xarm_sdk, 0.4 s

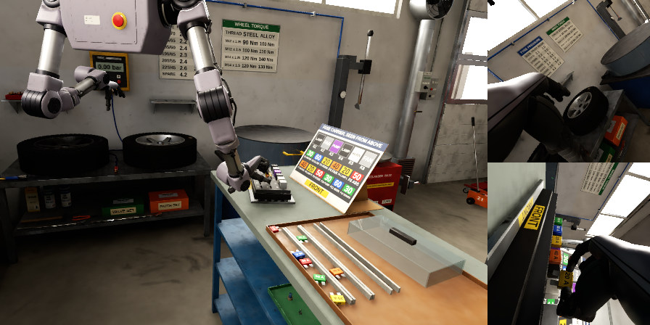R 210 -515 87, 30 -89 -35, 92 18 34, 14, tips 16 26 109, 22 64 110, 5 45 62, -12 44 55, -28 40 50. L 408 288 310, 47 8 -88, -88 10 -46, 96, tips 15 12 123, 26 -105 124, 5 -106 125, -16 -106 122, -40 -102 103. Base. Camera -1001 -590 508, 94 15 -29, 18 -98 5
right.set_servo_cartesian([210.2, -514.5, 87.0, 135.8, 60.9, 61.0])
right.set_gripper_position(123)
right.move_thumb(15.9, 26.0, 108.5)
right.move_index(22.5, 64.5, 109.7)
right.move_middle(5.0, 45.4, 61.8)
right.move_ring(-11.9, 43.7, 55.2)
right.move_little(-27.8, 40.2, 50.3)
left.set_servo_cartesian([407.8, 287.9, 309.8, -152.1, 6.8, -93.0])
left.set_gripper_position(850)
left.move_thumb(15.0, 12.0, 123.1)
left.move_index(25.9, -105.4, 124.4)
left.move_middle(5.0, -106.2, 125.3)
left.move_ring(-16.1, -106.3, 121.7)
left.move_little(-39.7, -102.0, 103.2)
base.move(0.0, 0.0, 0.0)

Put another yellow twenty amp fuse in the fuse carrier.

right.set_servo_cartesian([210.5, -514.5, 75.0, 135.8, 60.9, 60.9])
right.set_gripper_position(0)
right.move_thumb(17.6, 35.3, 105.5)
right.move_index(21.5, 54.5, 104.7)
right.move_middle(5.0, 45.4, 61.7)
right.move_ring(-11.8, 43.7, 55.3)
right.move_little(-27.7, 40.2, 50.3)
left.set_servo_cartesian([407.9, 288.0, 309.9, -152.1, 6.8, -93.0])
base.move(-0.1, -0.2, 0.0)
